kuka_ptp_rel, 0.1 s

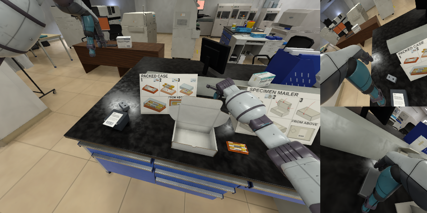R joints 63 42 -28 75 21 -77 53, 860 -528 32, 0 0 -100, 74 -67 0, 119, tips 22 -14 152, 30 129 154, 6 130 155. L joints 106 43 -48 101 61 -103 43, 764 223 488, 0 0 -100, -100 0 0, 119, tips 22 14 152, 30 -130 154, 6 -130 154. Torso joints 483. Base. Camera 198 -7 623, 74 -6 -67, -9 -100 0

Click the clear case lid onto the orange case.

R: PTP_REL {A1 -0.05, A2 -0.01, A3 0.01, A4 0.02, A5 -0.04, A6 0.02, A7 0.04}
